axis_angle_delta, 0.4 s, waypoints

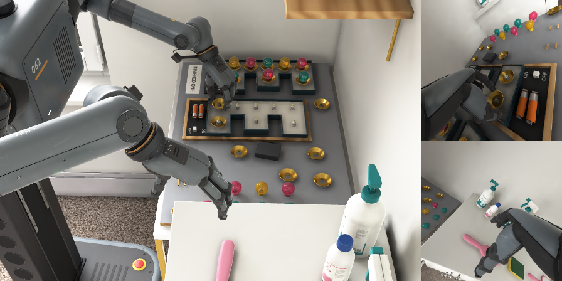R 449 -241 1163, -1 -1 -100, 100 1 -1, 96, tips 17 -13 122, 29 106 123, 6 107 125, -18 107 121. L 410 367 836, 0 0 -100, -83 55 0, 26, tips 16 -17 124, 26 -74 125, 6 -44 73, -13 -40 65. Camera 586 -766 1850, -13 68 -72, 99 15 -3

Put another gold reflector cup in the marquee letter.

right position: 0.0 0.0 0.0; thumb: 0.0 0.0 0.0; index: 0.0 0.0 0.0; middle: 0.0 0.0 0.0; ring: 0.0 0.0 0.0
left position: 0.0 0.0 -0.9; gripper: 2.3; thumb: 0.0 -0.2 0.0; index: 0.0 0.1 0.1; middle: 0.0 0.0 0.1; ring: 0.0 0.0 0.1
